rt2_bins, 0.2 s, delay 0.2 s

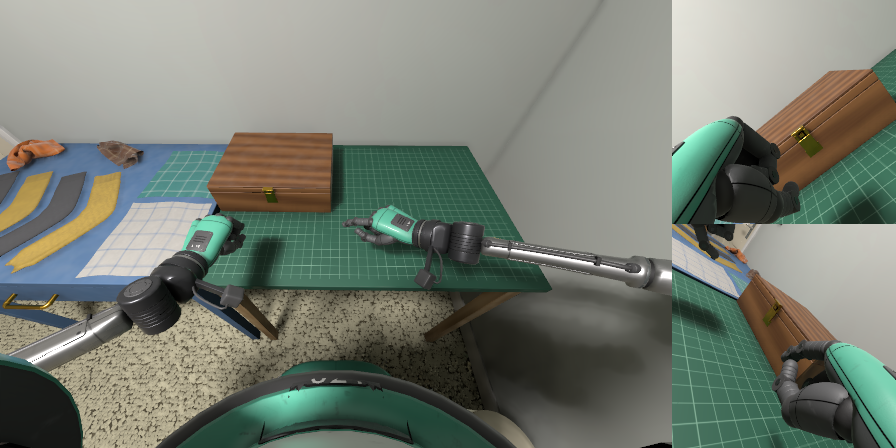R 425 -76 81, 27 36 -89, 53 72 45, 0, tips 33 78 94, 29 110 122, 5 40 64, -10 38 59, -22 38 55. L 403 217 123, 54 -6 -84, -83 11 -55, 0, tips 18 -44 121, 20 -42 64, 5 -40 64, -10 -38 59, -22 -38 55. Base. Head 0 48. Camera 113 0 544, 61 0 -79, 0 -100 0

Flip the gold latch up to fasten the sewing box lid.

0 128 128 128 128 128 128 255 128 128 128 128 128 128 128 128 128 128 128 128 128 128 128 128 128 128 128 128 128 255 128 128 128 128 128 128 128 128 128 128 128 128 128 128 128 128 128 128 128 128
